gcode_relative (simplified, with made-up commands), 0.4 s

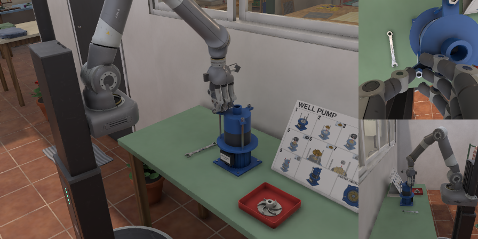R 471 -173 262, 0 0 -100, -8 -100 0, 9, tips 0 -16 175, 30 10 176, 0 16 179, -30 11 177. Camera -330 -1245 891, 44 78 -45, 85 -53 -8

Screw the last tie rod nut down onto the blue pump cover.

G91 G1 X0.6 Y-0.2 Z0.0 A0.1 B0.0 C-45.4 S0.0
M100 (thumb) 0.0 1.2 0.1
M100 (middle) 0.0 -1.6 0.2
